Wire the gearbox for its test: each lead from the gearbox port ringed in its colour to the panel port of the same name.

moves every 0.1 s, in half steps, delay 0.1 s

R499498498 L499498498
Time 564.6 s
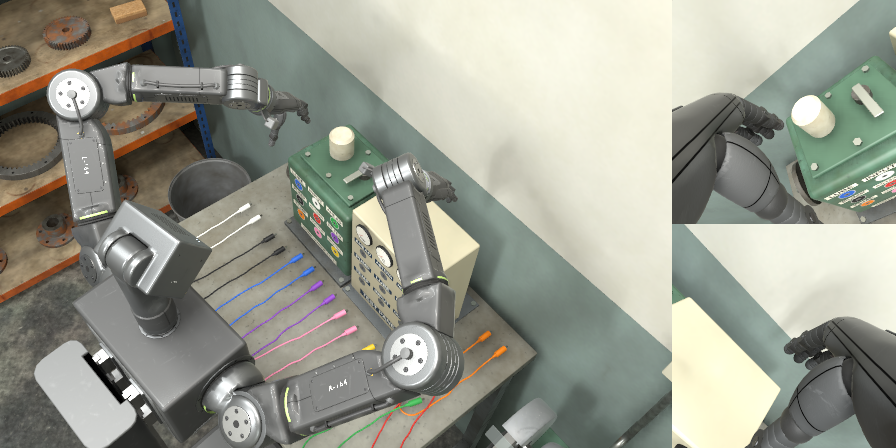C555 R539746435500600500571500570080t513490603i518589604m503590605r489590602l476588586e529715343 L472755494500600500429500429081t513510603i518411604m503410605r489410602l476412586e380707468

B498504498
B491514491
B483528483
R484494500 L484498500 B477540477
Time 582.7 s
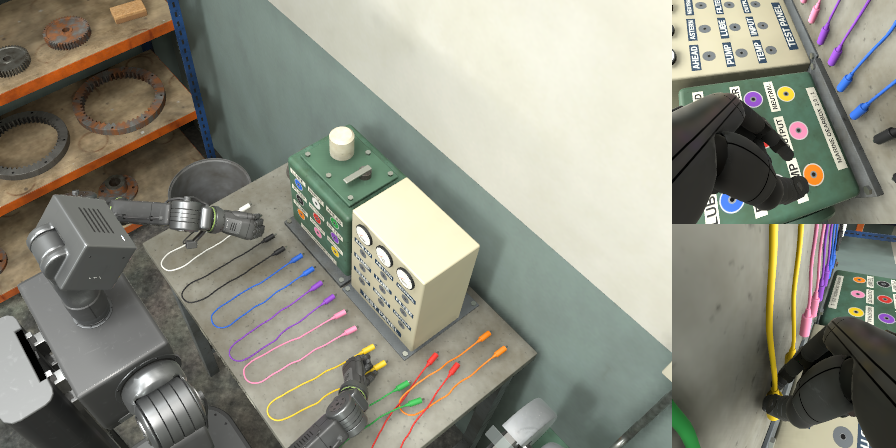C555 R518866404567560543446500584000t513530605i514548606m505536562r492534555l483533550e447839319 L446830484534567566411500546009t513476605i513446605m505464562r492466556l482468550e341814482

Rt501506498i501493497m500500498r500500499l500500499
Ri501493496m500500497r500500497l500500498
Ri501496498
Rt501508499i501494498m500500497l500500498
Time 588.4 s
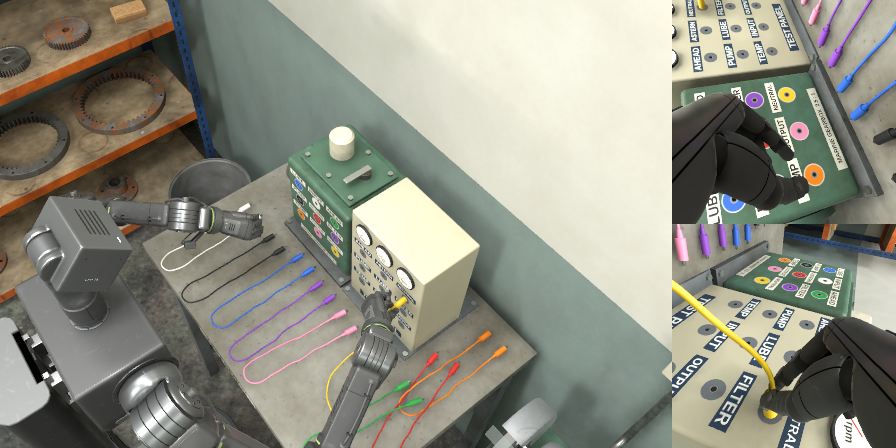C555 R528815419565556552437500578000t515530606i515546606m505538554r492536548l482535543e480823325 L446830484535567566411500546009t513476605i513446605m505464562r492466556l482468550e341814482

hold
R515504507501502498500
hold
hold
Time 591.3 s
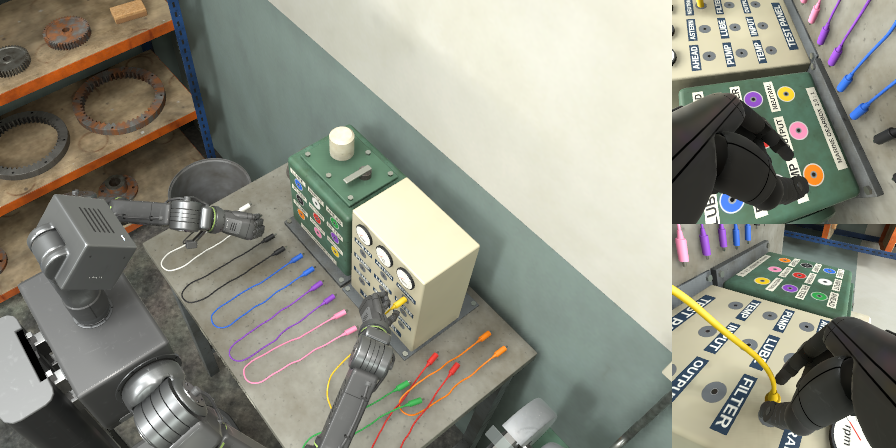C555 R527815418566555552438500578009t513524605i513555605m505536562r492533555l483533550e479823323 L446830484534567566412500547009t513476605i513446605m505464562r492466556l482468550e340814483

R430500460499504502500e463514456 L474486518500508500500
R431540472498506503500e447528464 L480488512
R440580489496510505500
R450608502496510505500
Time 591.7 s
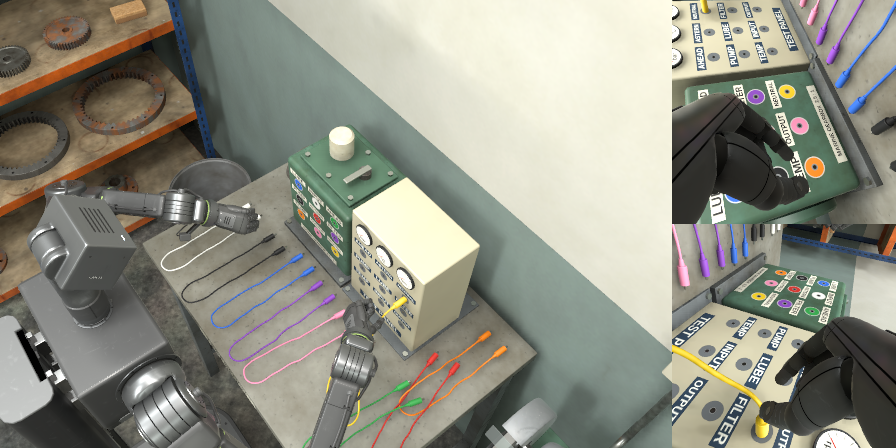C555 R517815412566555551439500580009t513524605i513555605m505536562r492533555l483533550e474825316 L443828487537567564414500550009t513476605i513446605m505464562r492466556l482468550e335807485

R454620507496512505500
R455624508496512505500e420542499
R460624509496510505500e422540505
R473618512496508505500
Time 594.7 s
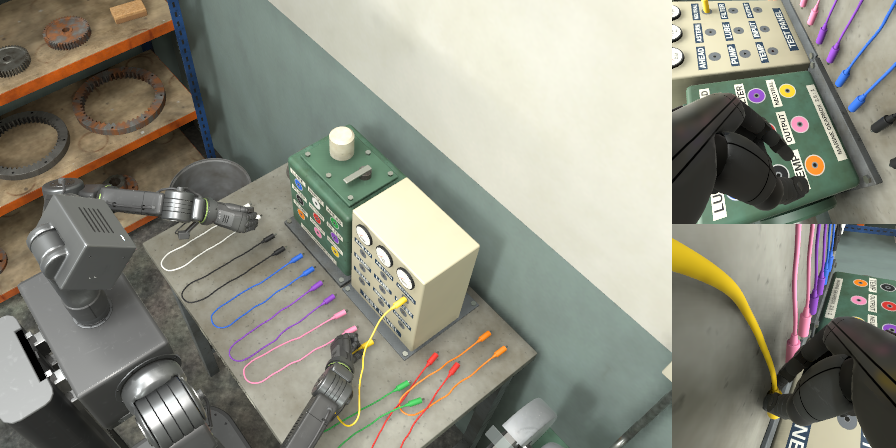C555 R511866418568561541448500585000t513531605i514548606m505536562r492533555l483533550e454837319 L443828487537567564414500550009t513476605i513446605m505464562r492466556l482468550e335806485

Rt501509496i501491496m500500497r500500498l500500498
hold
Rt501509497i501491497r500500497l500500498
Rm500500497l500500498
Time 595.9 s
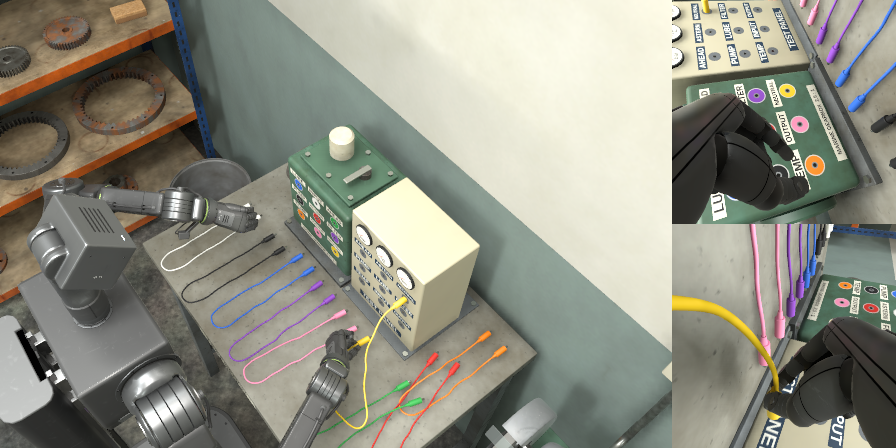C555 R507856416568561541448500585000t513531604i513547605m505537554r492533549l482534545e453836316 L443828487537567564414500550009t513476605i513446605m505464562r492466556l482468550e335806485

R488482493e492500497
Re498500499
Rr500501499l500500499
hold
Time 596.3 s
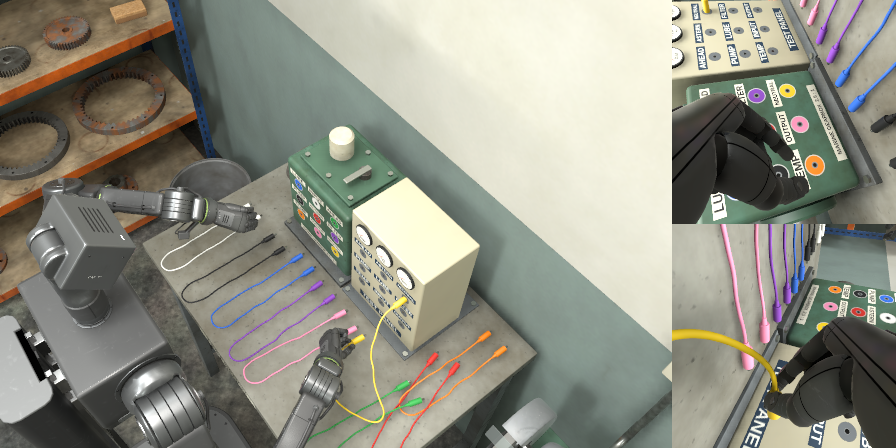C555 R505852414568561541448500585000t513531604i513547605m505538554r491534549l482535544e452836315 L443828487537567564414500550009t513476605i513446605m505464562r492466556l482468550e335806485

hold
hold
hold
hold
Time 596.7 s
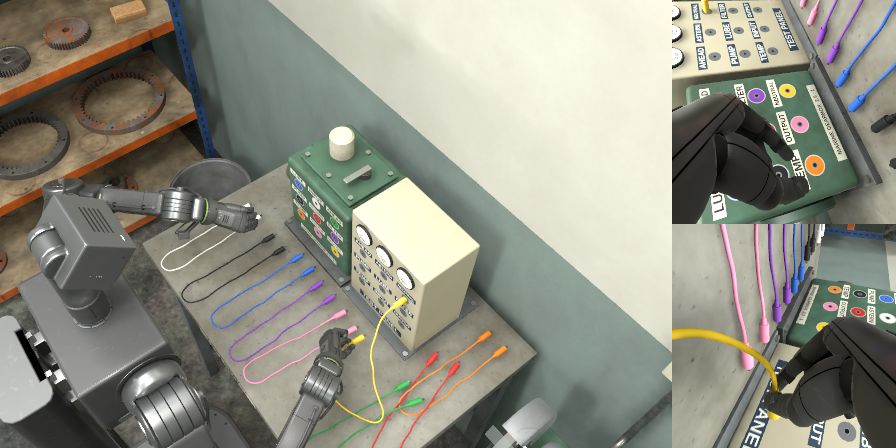C555 R505852414568561541448500585000t513531604i513547605m505538554r491535548l482535543e452836315 L443828487537567564414500550009t513476605i513446605m505464562r492466556l482468550e335806485

R485494519500498500500
R467490543500496500500
R445484574500494500500e484528569
R431480596500494500500e477532591
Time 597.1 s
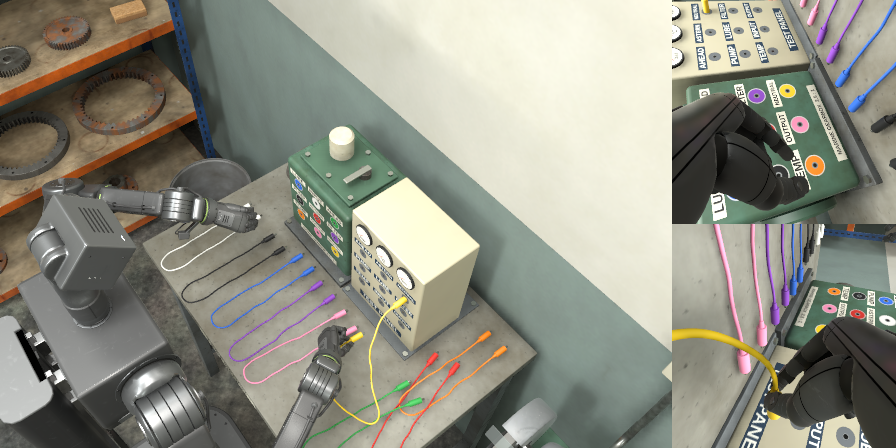C555 R503851417567561542447500585000t513531604i513547605m505538554r491535548l482535543e452837317 L443828487537567564414500550009t513476605i513446605m505464562r492466556l482468550e335806485

R420476610499492502500e475532607
R415474616499492502500e477524611
R413474618499492502500e500510604
R413472618499492502500e526496594
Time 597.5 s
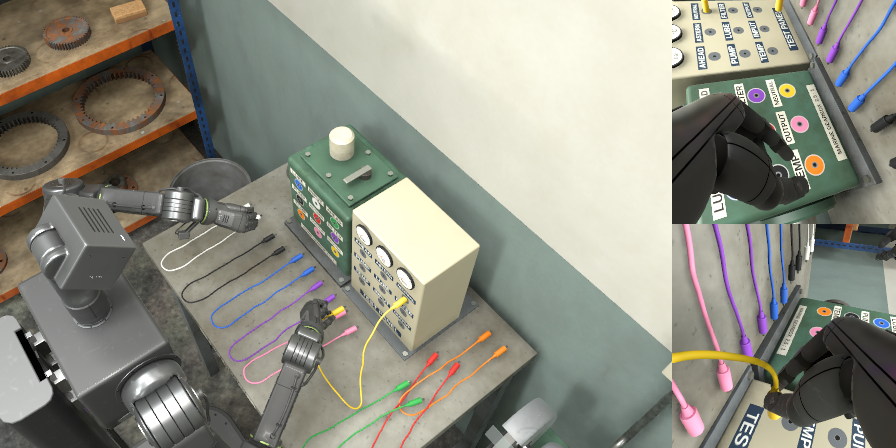C555 R491848434565562544444500583000t513531604i513547605m505538554r491535548l482535543e448842333 L442828487537567564414500550009t513476605i513446605m505464562r492466556l482468550e335806485

R415472616499490502500e547484590
R419474614500490503500e557476590
R435480609500490503500e560468590
R458486599e562462584
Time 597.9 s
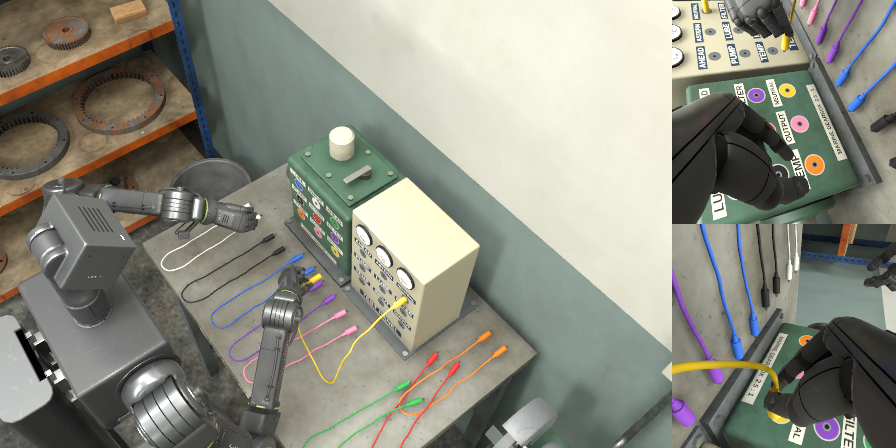C555 R477844454563562546441500580000t513531604i513547605m505538554r491535548l482535543e453841348 L442828488537567564414500550009t513476605i513446605m505464562r492466556l482468550e335806485

R494496569e565460556
R528506539500496500500
R549512515
R553512506
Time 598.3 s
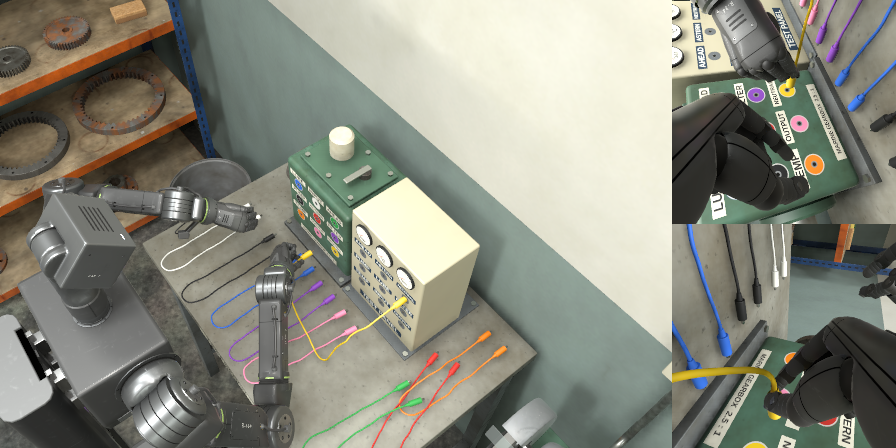C555 R474843468561563548438500579000t513531604i513547605m505538554r491535548l482535543e463835359 L442828488537567564414500550009t513476605i513446605m505464562r492466556l482468550e335806485

R537506501
hold
R507500498
hold
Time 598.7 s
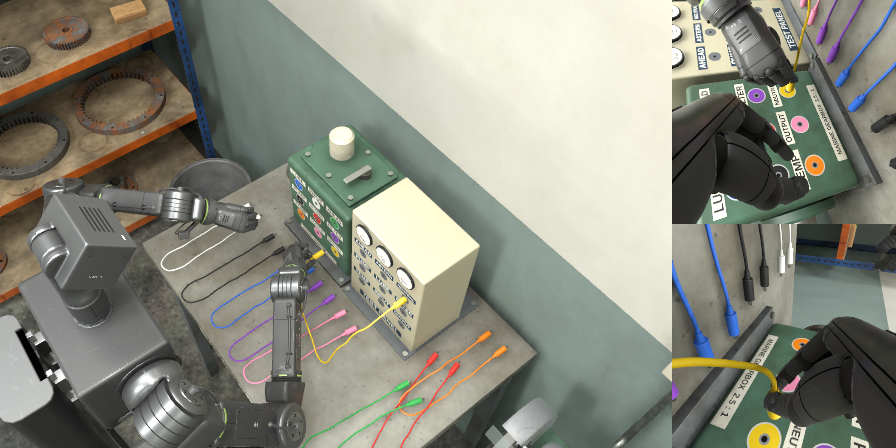C555 R481845469561563548437500578000t513531604i513547605m505538554r491535548l482535543e467833359 L443828487537567564414500551009t513476605i513446605m505464562r492466556l482468550e335806485

hold
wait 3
R501500496
hold
hold
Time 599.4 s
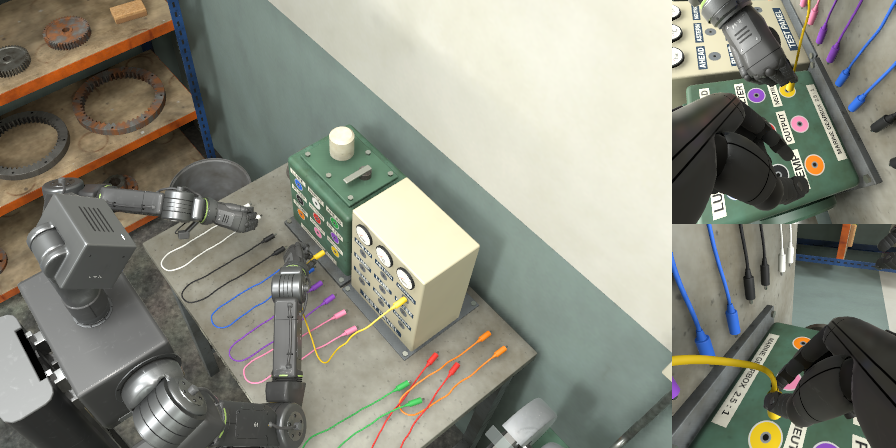C555 R481845469561563548437500578000t513531604i513547605m505538554r491535548l482535543e467833359 L442828488537567564414500550009t513476605i513446605m505464562r492466556l482468550e335806485

hold
R500498497
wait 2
R512500494
R523502493
R527504491
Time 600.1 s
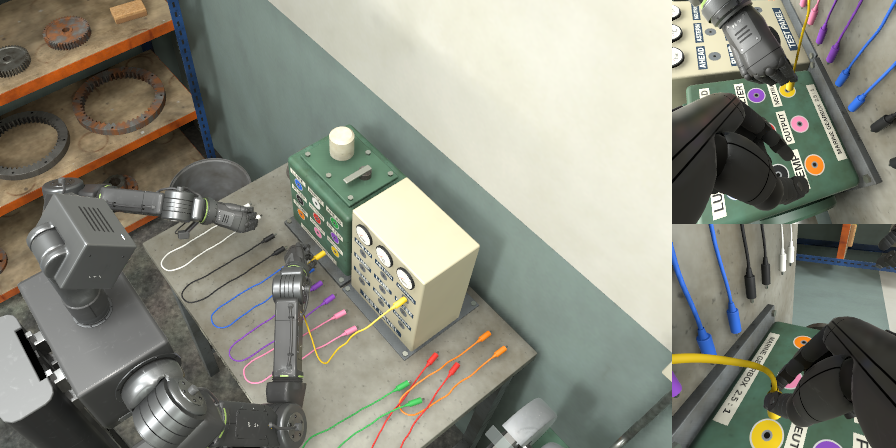C555 R482845468561563548437500578000t513531604i513547605m505538554r491535548l482535543e468833358 L442828488537567564414500550009t513476605i513446605m505464562r492466556l482468550e335806485

R522502492
R514502495
hold
R504500501
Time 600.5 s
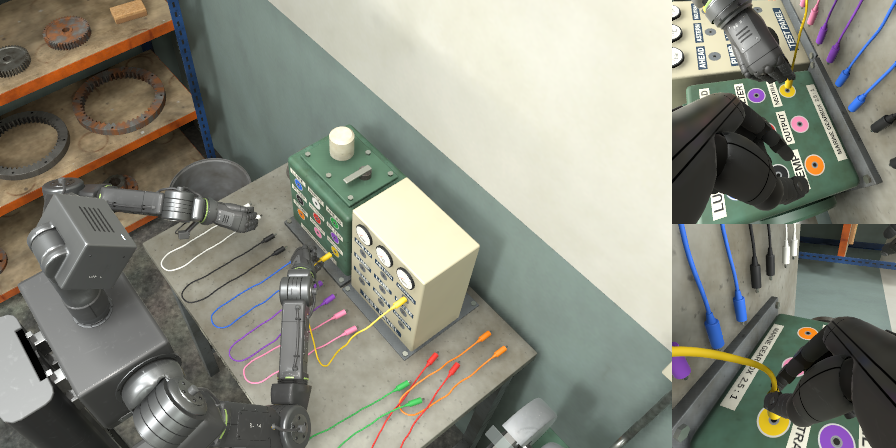C555 R485846468561563549437500578000t513531604i513547605m505538554r491535548l482535543e470832357 L443828487537567564414500550009t513476605i513446605m505464562r492466556l482468550e335806485

R504498501
R506498502
R506498502
R506498502
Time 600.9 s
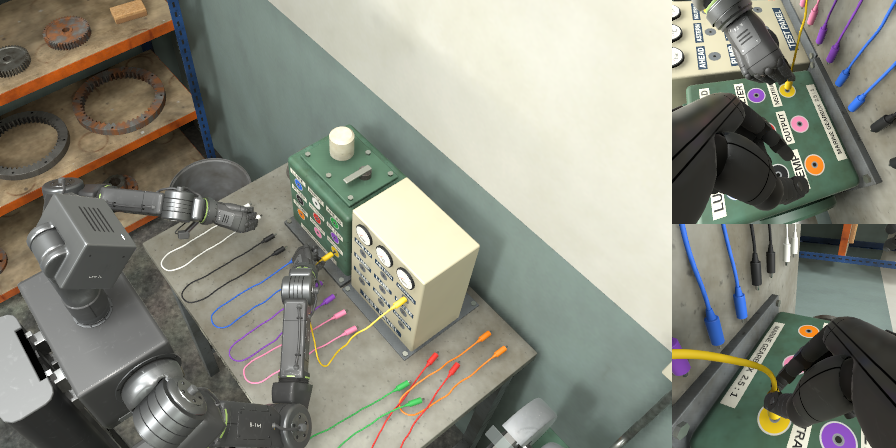C555 R486846468561563548437500578000t513531604i513547605m505538554r491535548l482535543e470831358 L442828488537567564414500550009t513476605i513446605m505464562r492466556l482468550e335806485

R505498504501500498500
R506500505504500495500
R508502509506500492500
R511502509507500491500
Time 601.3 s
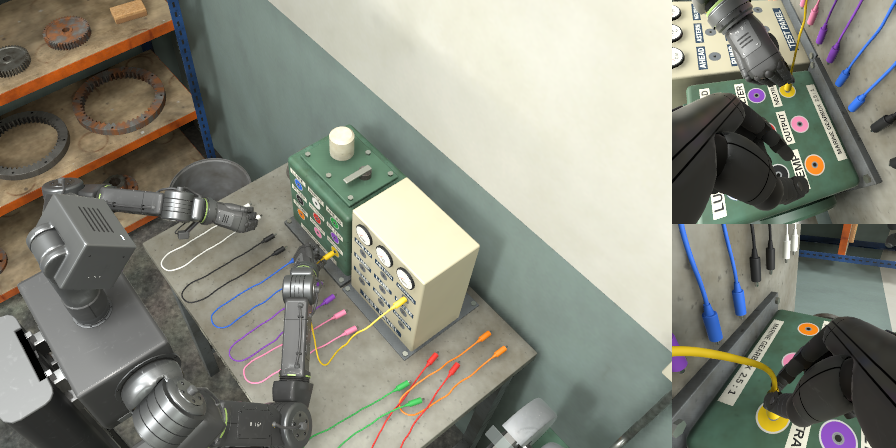C555 R487846469561562549437500578000t513531604i513547605m505538554r491535548l482535543e470831358 L442828487537567564414500550009t513476605i513446605m505464562r492466556l482468550e335806485

R514502508507502491500
R519502508507502491500
R521502509
R518502506505500496500
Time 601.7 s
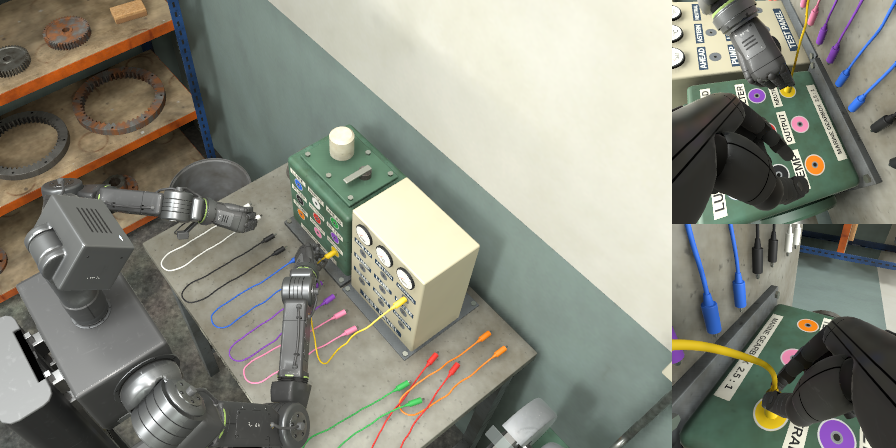C555 R488846471565557551438501578000t514531604i514547605m505538554r491535548l482535543e469831358 L442828487537567564414500550009t513476605i513446605m505464562r492466556l482468550e335806485

hold
hold
hold
Rt498509497r500501500
hold
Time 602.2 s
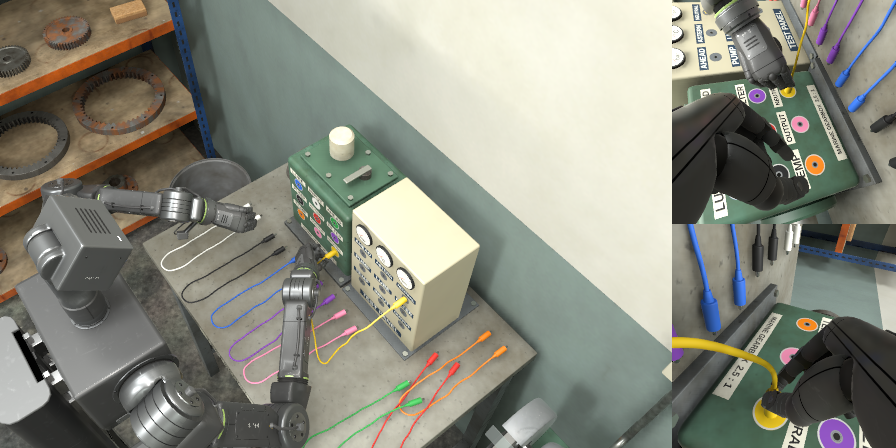C555 R489846471565555552437500578000t515531604i514547605m505538554r492536548l482535543e470831358 L442828487537567564414500550009t513476605i513446605m505464562r492466556l482468550e335806485

R512500504
R506500499
R500500497
R495498494
R493498492
R493498492t500509497
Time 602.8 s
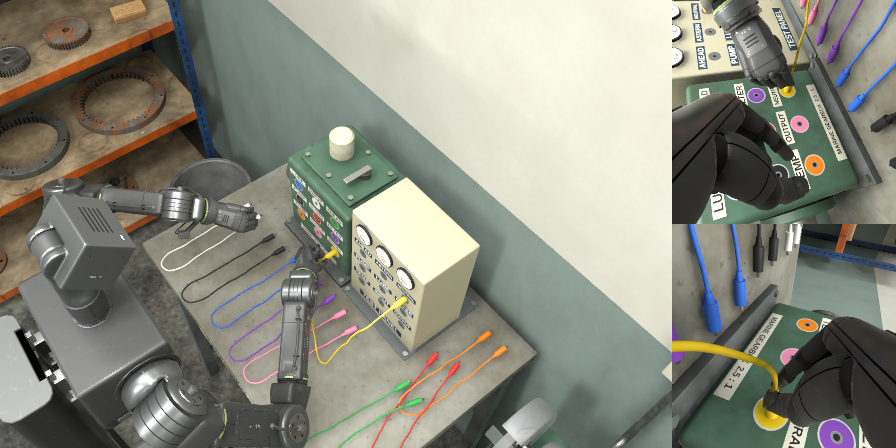C555 R488846470565555552438500578000t513531604i513547605m505538554r492536548l482535543e469832358 L443828488537567564414500551009t513476605i513446605m505464562r492466556l482468550e335806485

hold
hold
L498498496
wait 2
Rt501505498i501495498m500500502r500500501l500500501
Rt501498500i500502500m500501503r500499504l501498504
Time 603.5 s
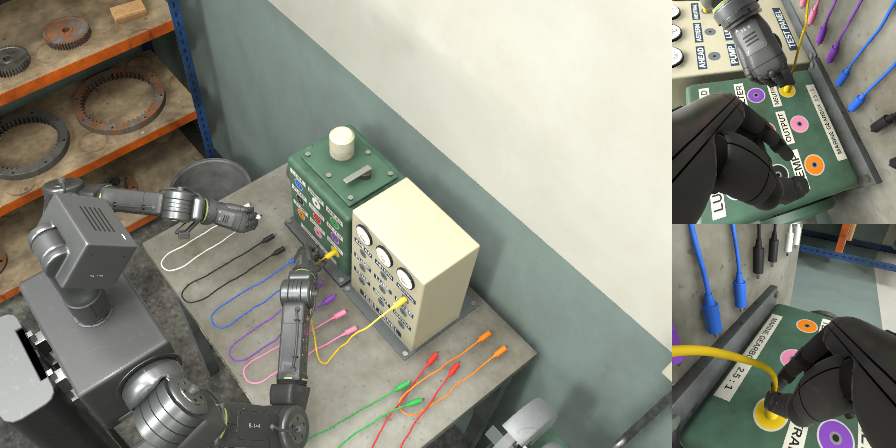C555 R488846470565555552438500578000t512532604i513547605m505538554r492536548l482535543e468832357 L443828488537567564414500550009t513476605i513446605m505464562r492466556l482468550e334806485

Rt500493500i499507500m500498506r500498506l501498506
Rt500493500i499508500m500499506r500499505l500499503
Ri499506500r500499504l500500501
Ri500502500r500500502l500500501
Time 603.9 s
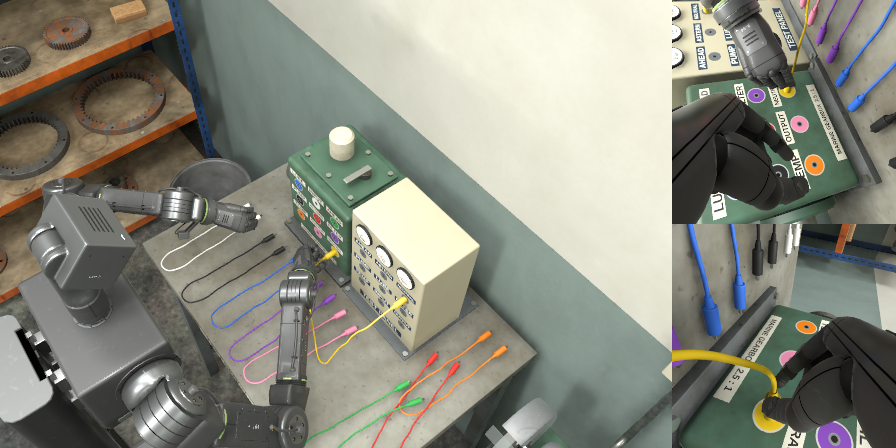C555 R487846470565555552438500578005t512526604i513552605m505536560r492534553l482533548e468832357 L442828487537567564414500550009t513476605i513446605m505464562r492466556l482468550e334806485

Rm500500502l501499502
Rl500500501
Rl500500501
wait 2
R485486486
R471474472
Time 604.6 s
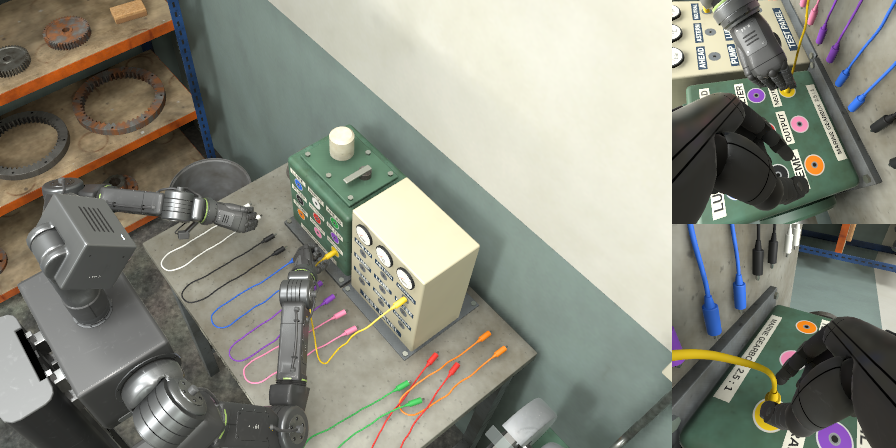C555 R487846470565555552438500578009t512524604i513555605m505537563r492534555l482533550e468832357 L442828487537567564414500550009t513476605i513446605m505464562r492466556l482468550e335806485

R461464446
R463464423499502502500
R486480401499504502500
R515500387498506503500e503502398
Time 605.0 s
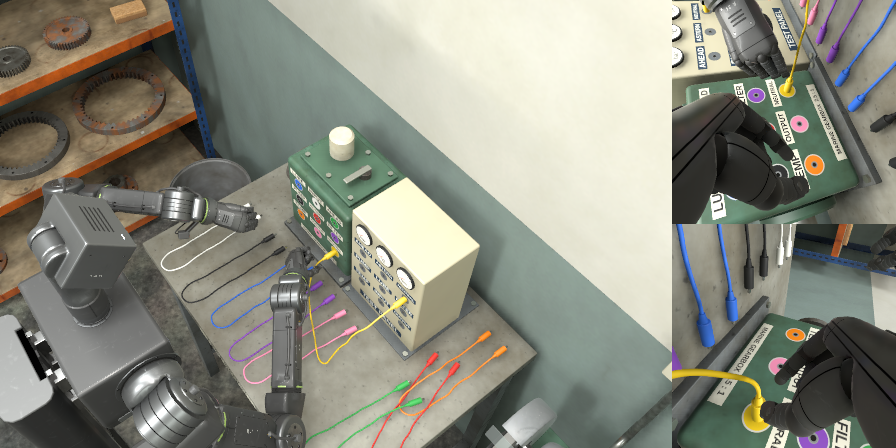C555 R482842463565555552438500578009t512524604i513555605m505537563r492534555l482533550e467834351 L442828488537567564414500551009t513476605i513446605m505464562r492466556l482468550e335806485

R538516380496506505500e511492385
R547526377496506505500e513482379
R552528375496506505500e516470375
R553532379496506505500e513462379
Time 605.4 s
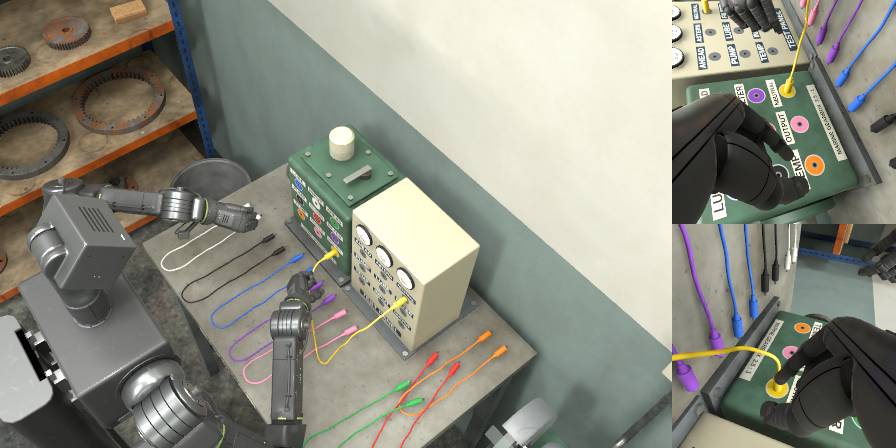C555 R486843445566558549440500580009t512524604i513555605m505537563r492534555l482533550e468834334 L442828487537567564414500551009t513476605i513446605m505464562r492466556l482468550e335806485

R555542401e512460400
R554556428498504503500e511466430
R547560463
R538558487
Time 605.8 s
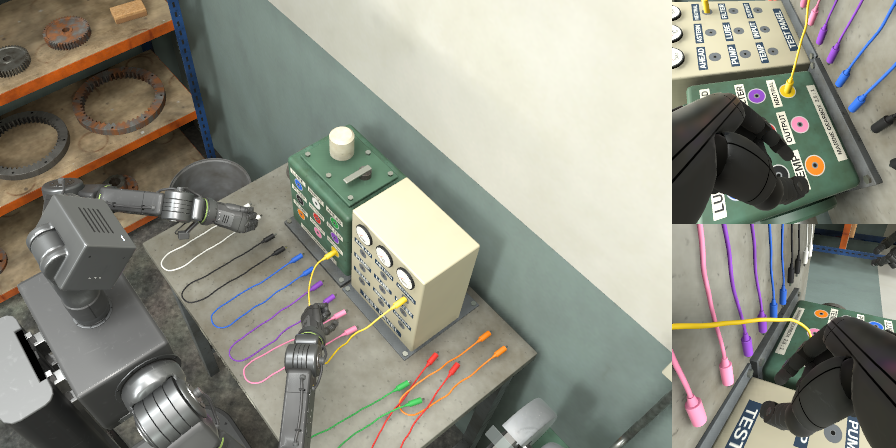C555 R495850428565560547442499582009t512524604i513555605m505537563r492534555l482533550e470828316 L442828487537567564414500551009t513476605i513446605m505464562r492466556l482468550e335806485

R523540500
hold
hold
hold
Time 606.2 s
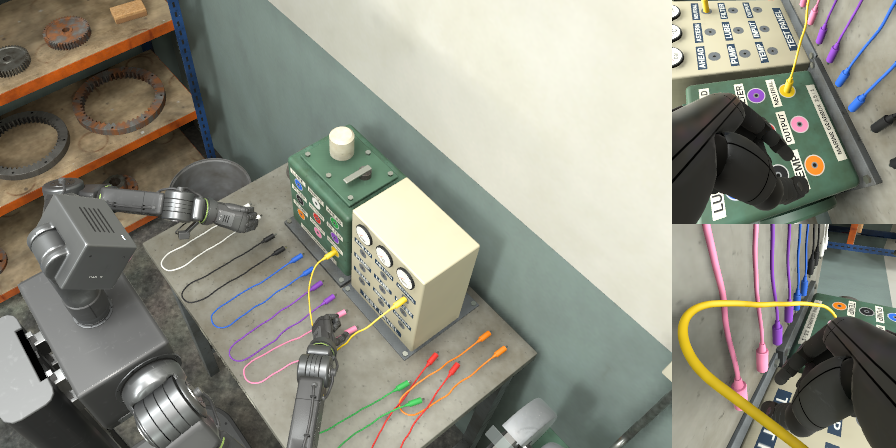C555 R500857426565560546443500582009t512524604i513555605m505537563r492534555l482533550e471827315 L443828487537567564414500550009t513476605i513446605m505464562r492466556l482468550e335806485

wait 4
R500498500
hold
hold
hold
R502516501
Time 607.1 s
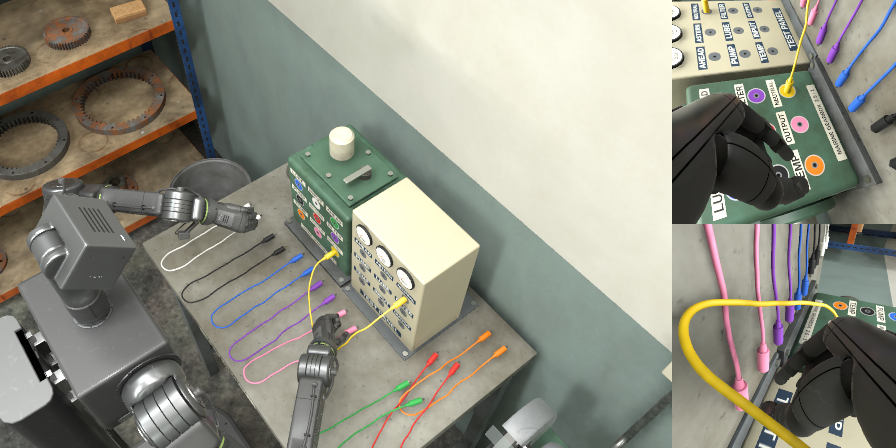C555 R500857427565560546443500582009t512524604i513555605m505537563r492534555l482533550e471827316 L443828487537567564414500550009t513476605i513446605m505464562r492466556l482468550e335806485

R505534504498502499500
R505544504
R503544502
R500532500
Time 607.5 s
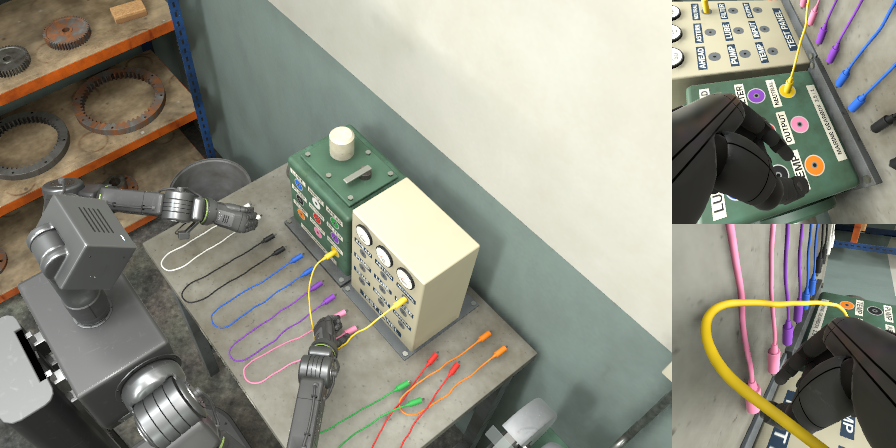C555 R501862427566560545444500583009t512524604i513555605m505537563r492534555l482533550e471828317 L443828487537567564414500550009t513476605i513446605m505464562r492466556l482468550e335806485

R500518500
R498508499
hold
hold
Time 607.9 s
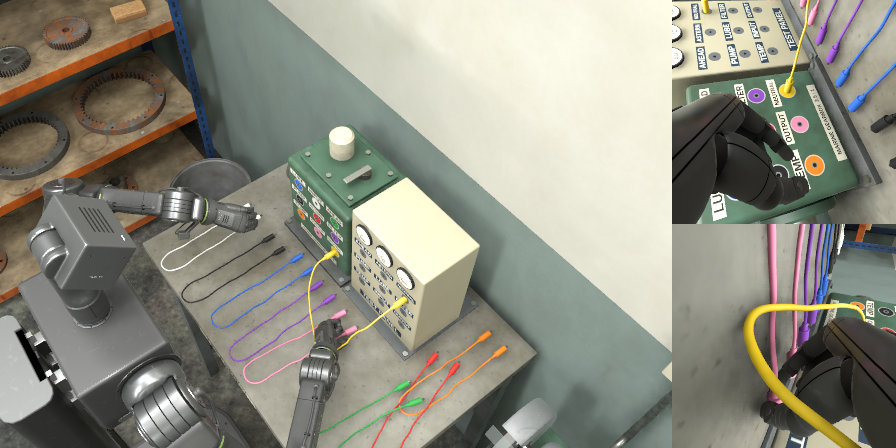C555 R501866428566560544444501583009t512524604i513555605m505537563r492534555l482533550e470829318 L443828487537567564414500550009t513476605i513446605m505464562r492466556l482468550e335806485

Rt500502500i500498500
Rt500504500i500496500
Ri500495500
Rt500504500i500495500
Rt500503500i500495500
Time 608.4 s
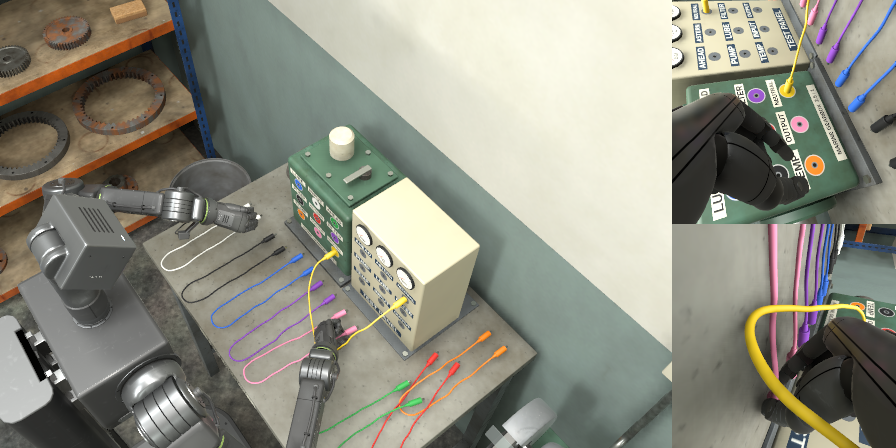C555 R501866428566560544444501583004t512527604i513551605m505537563r492534555l482533550e470829318 L443828487537567564414500550009t513476605i513446605m505464562r492466556l482468550e335806485

Rt500503500i501494500
Rt500504500i501494499
Rt501500500i500497499
Rt501505499i501494498m500500499r500500499
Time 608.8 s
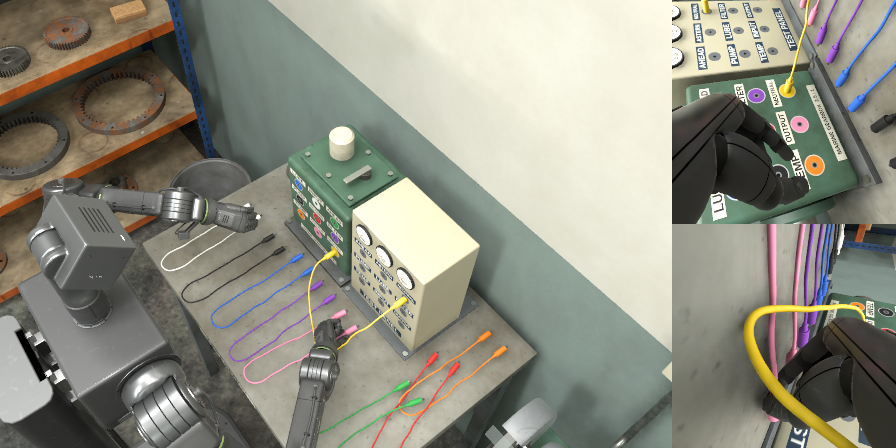C555 R501866428566560545444501583000t512529604i513547606m505537563r492534555l482533550e470829318 L442828487537567564414500550009t513476605i513446605m505464562r492466556l482468550e335806485

Rt501507497i502492497m500500497r500500497l501500498
Rt500504498i501495498
Rt500504499i501495499m500500497
R500498497m500500497r500501498l500500498
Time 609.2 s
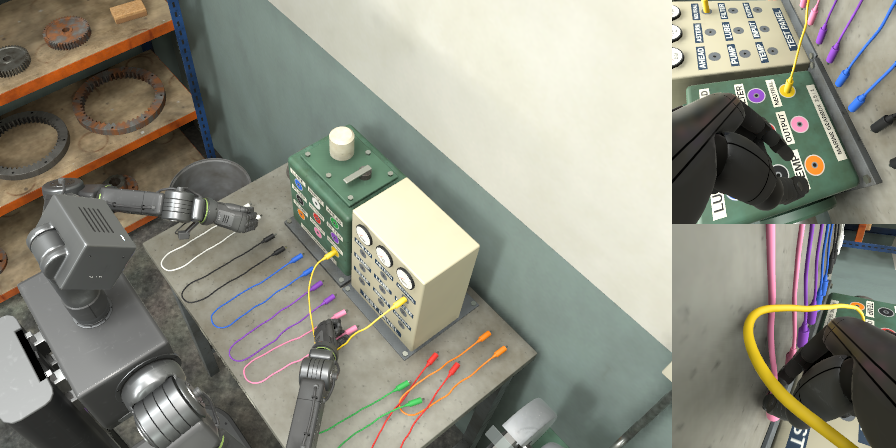C555 R501866428566560545444501583000t513530604i514546605m505537560r492534553l482533548e470829318 L442828487537567564414500550009t513476605i513446605m505464562r492466556l482468550e335806485

R498484496t500505499
R495468496
R485448491
R474436482
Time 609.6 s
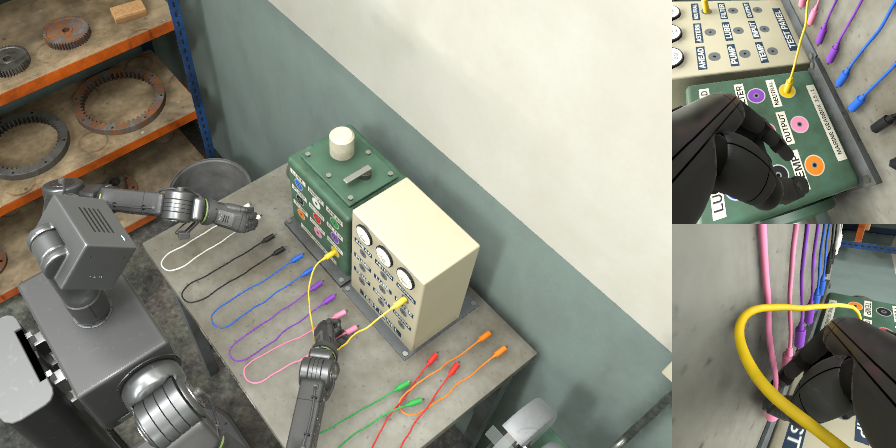C555 R501864427566560544444501583000t513530604i514546606m505537557r492535551l482533546e470828317 L443828487537567564414500550009t513476605i513446605m505464562r492466556l482468550e335806485

R469436478
R469446478
R478466486
Rt501507498i501493498m500500499r500500499l500501499
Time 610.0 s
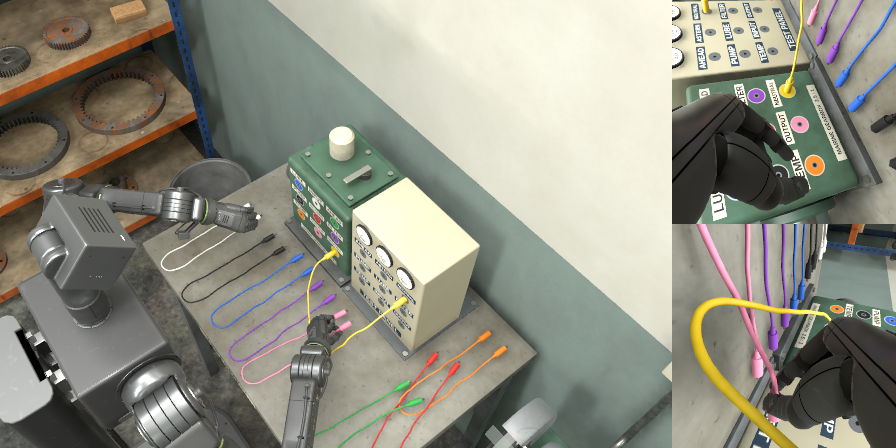C555 R496854425566560544444501583000t513530604i514546606m505537557r492535551l482533546e470827314 L442828487537567564414500551009t513476605i513446605m505464562r492466556l482468550e335806485

Rt501508498i501492497
Rt501509498i501491497m500500498r500501498l500501499
Rt501510497l500501499
Rt501509497i501490496m500501498r500501498l500501498
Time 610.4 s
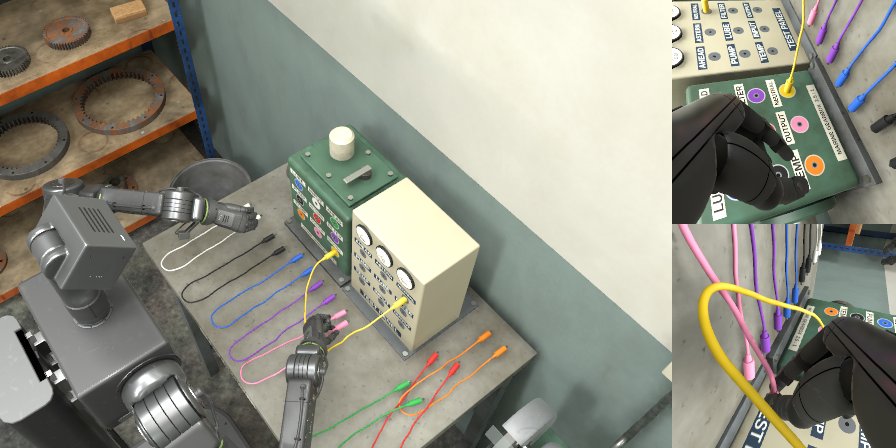C555 R495852424566560544444501583000t513530605i514545606m506537556r492535550l482534545e469827313 L443828487537567564414500550009t513476605i513446605m505464562r492466556l482468550e335806485

R498484499503498500500
R500462497506496502500
R505430494512494507500
R510402487519494512500t500507498i501493498e538456474
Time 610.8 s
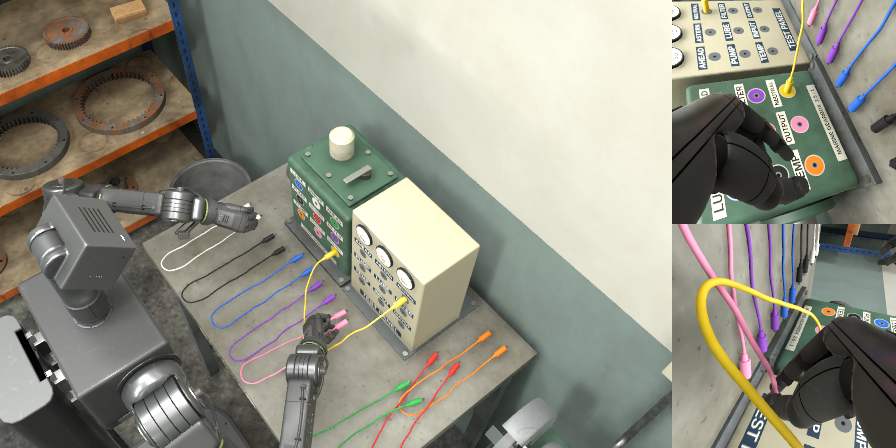C555 R495850424566560546443500582000t513530604i514545606m505538554r492536548l482535544e470826312 L443828487537567564414500550009t513476605i513446605m505464562r492466556l482468550e335806485

R531410473522492514500t500506499i501494499m500499501r500499501l501499501e546432454
R558448454523490516500m500499502e555400436
R583494448520490513500i501492497l500499502e561386444
R601526462515496509500t501508498l500500501
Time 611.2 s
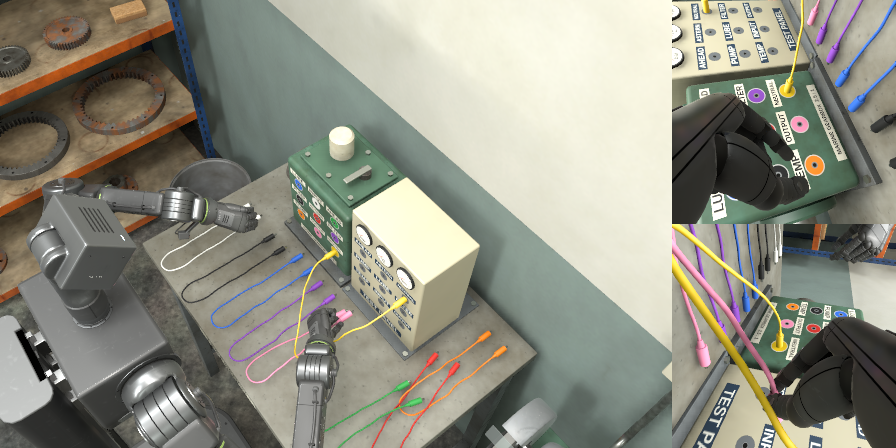C555 R498837421559559555440487579000t512530605i514546606m506537555r492535549l482534544e477816306 L442828487537567564414500551009t513476605i513446605m505464562r492466556l482468550e335806485

R603540479i501492498
R595542493504504501500t501508498i501493498r500500501
R578536497t501507498
R562528498
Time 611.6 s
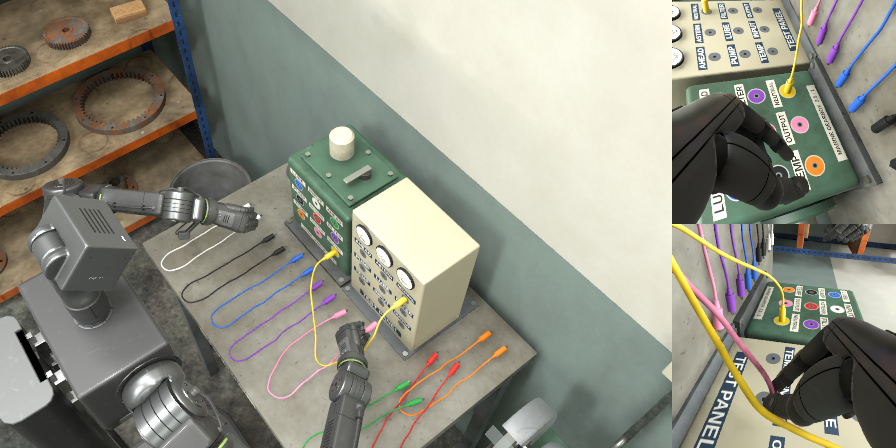C555 R514843416555558560439479576000t512530605i514545606m505537556r492535550l482534545e485804304 L443828487537567564414500550009t513476605i513446605m505464562r492466556l482468550e335806485

R544520496t501508498i501491497
Rt501507498i501492498m500500501
R510504497l500500501
hold
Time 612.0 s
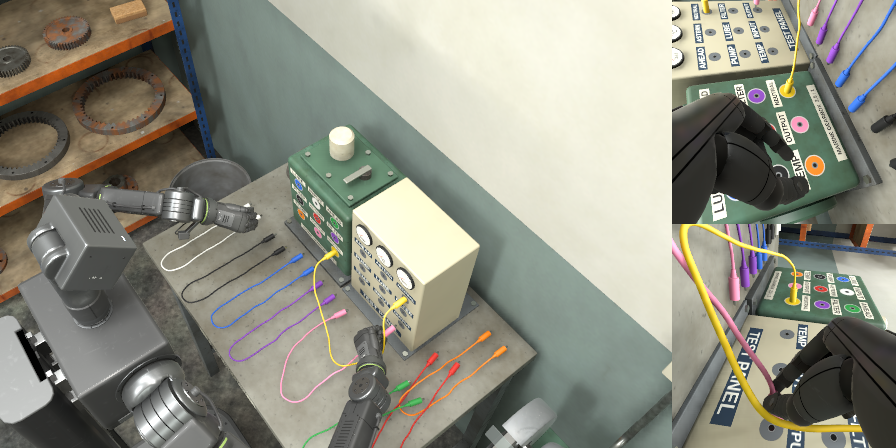C555 R523846416556557560439479577000t512529605i514545606m505537556r492535550l482534545e483810307 L443828487537567564414500550009t513476605i513446605m505464562r492466556l482468550e335806485

hold
hold
L510498480500502500500
L522498462500506500500
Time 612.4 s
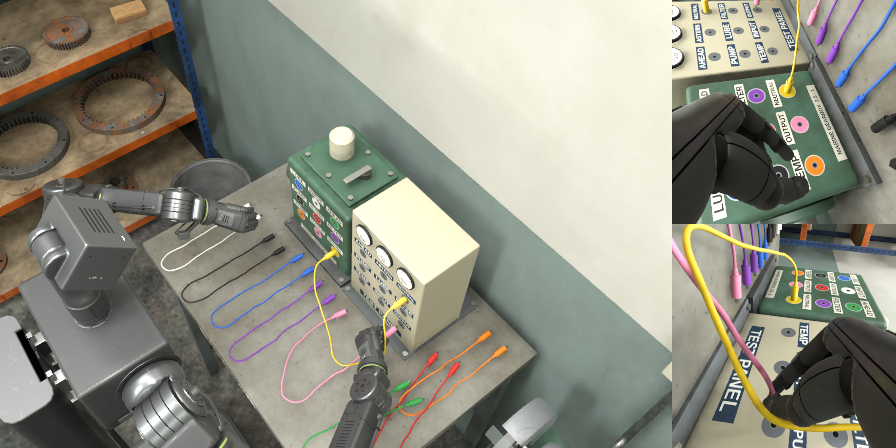C555 R523847416556557560439479577000t512528605i514544606m505537557r492535550l482534546e483810307 L443828487537567564414500550009t513476605i513446605m505464562r492466556l482468550e335806485

L535498441500508500500
L545498429500510500500
L551498421500510500500
L553498419500510500500
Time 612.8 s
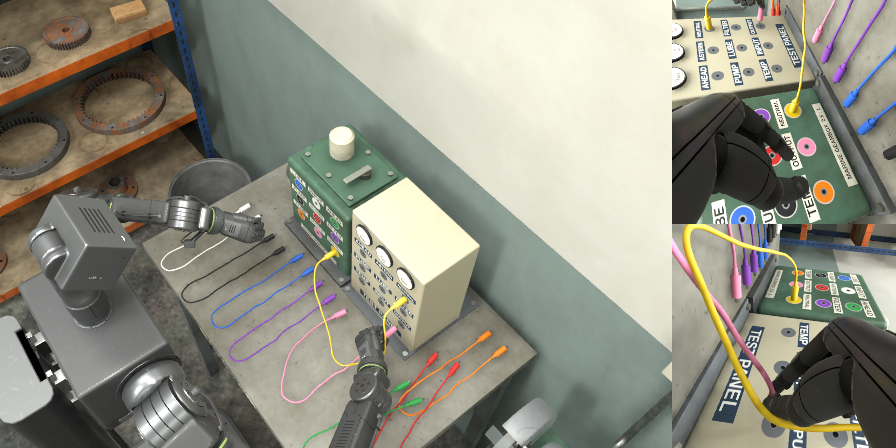C555 R524847416556557560439479577000t512528605i514544606m505537557r492535550l482534546e483810307 L449828478540567563416499554009t513476605i513446605m505464562r492466556l482468550e341813484

L552498417500510497500
L551498418498510499500
L546498424500510500500
L539498437500508500500
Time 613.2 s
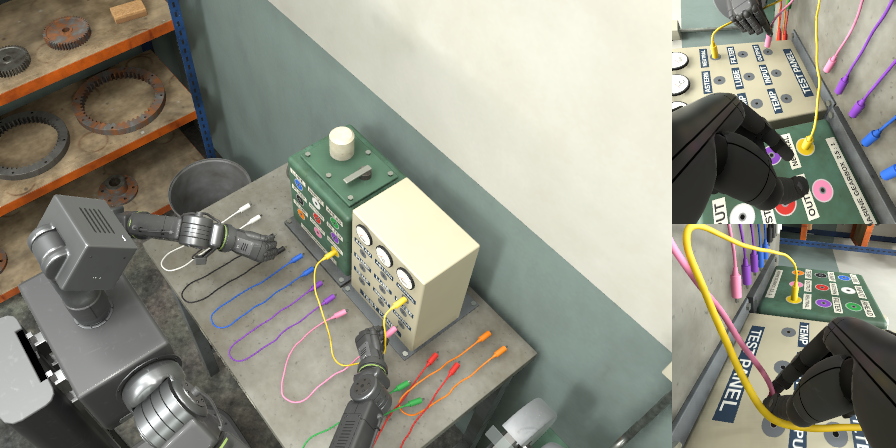C555 R524847416556557560439479577000t512528605i514544606m505537557r492535550l482534546e483810307 L458828465543567560419500558009t513476605i513446605m505464562r492466556l482468550e355822480

L525500458
L512500479
hold
hold
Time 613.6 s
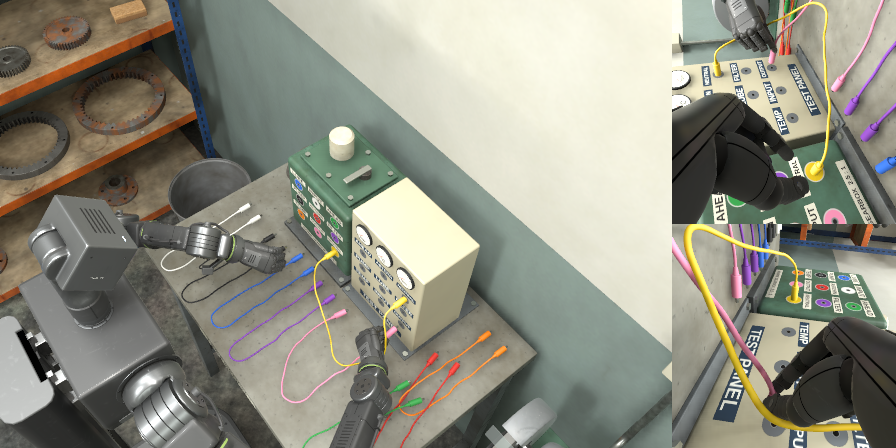C555 R524847416556557560439479577000t512528605i514544606m505537557r492535550l482534546e483810307 L462828458545567559420500561009t513476605i513446605m505464562r492466556l482468550e363826476

hold
hold
R503504502
R506506502
R506506505
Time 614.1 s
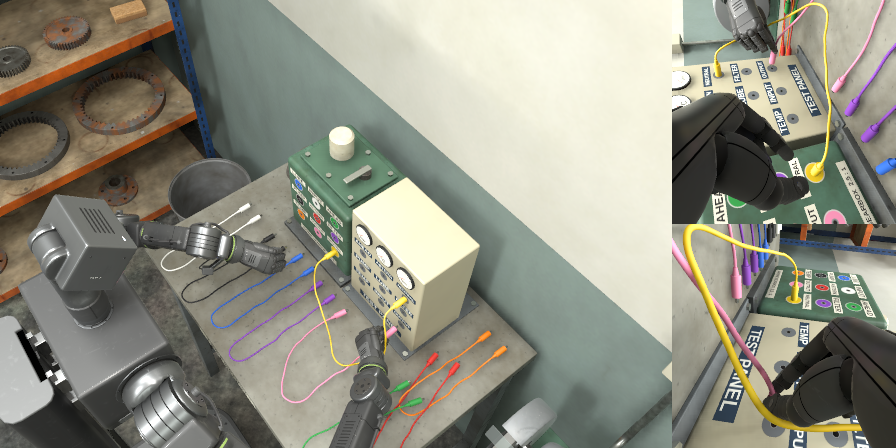C555 R524847416556557560439479577000t512528605i514544606m505537557r492535550l482534546e483810307 L462828458545567559421500561009t513476605i513446605m505464562r492466556l482468550e363826476

R505502504
R505500504
R503498502
R505498504
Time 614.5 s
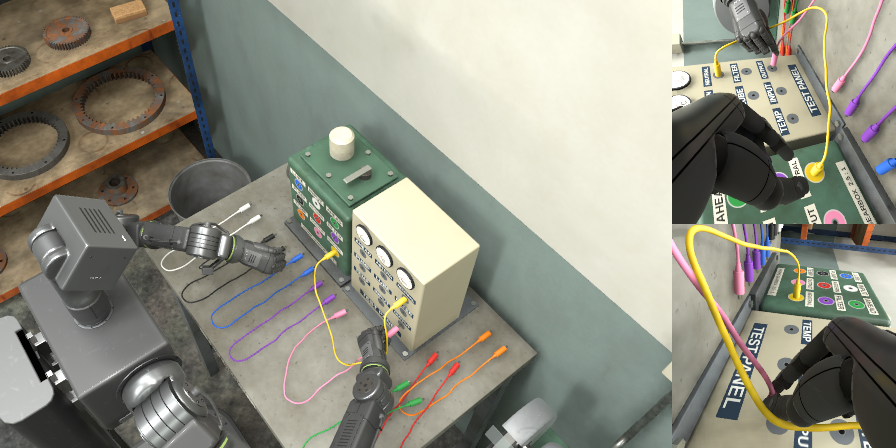C555 R525848417556557560439479577000t512528605i514544606m505537557r492535550l482534546e483811309 L462828458545567559421500561009t513476605i513446605m505464562r492466556l482468550e363826476

R504498505
R505496506
R505494506
R507490508502500497500
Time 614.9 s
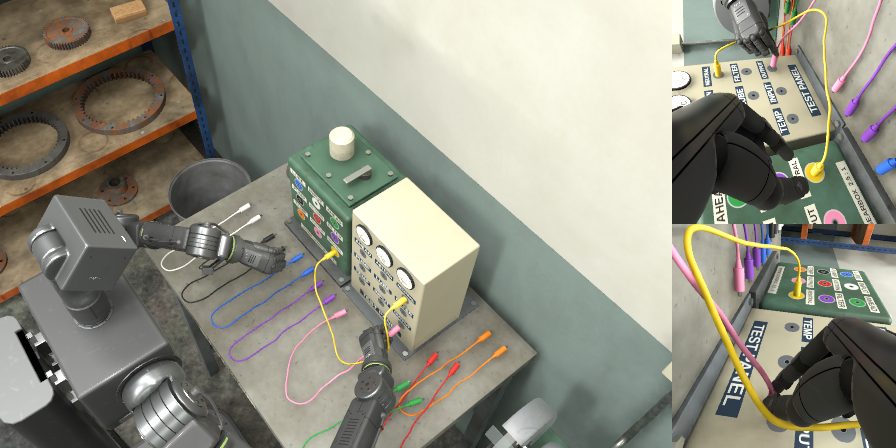C555 R526848417556557560439479577000t513528605i514544606m505537557r492535550l482534546e483812310 L462828458545567559421500561009t513476605i513446605m505464562r492466556l482468550e363826476

R509490512505502494500
R510492513507502491500t500511497i501492497
R515496514509504489500m500500499l500500499
R517498514509504489500t499513496i502491497m500500498r500500499
